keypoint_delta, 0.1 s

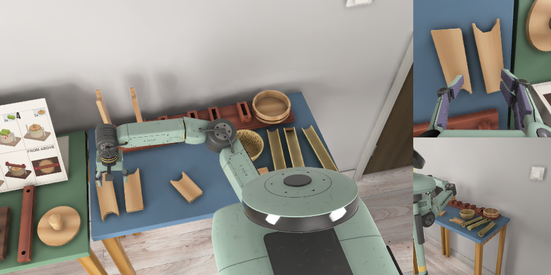R -396 1263 809, -15 99 1, -98 -15 -10, 75. Base. Camera 1341, -4 79 61, 100 5 0

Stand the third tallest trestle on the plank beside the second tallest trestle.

R468516461516490547519510519 B500500500
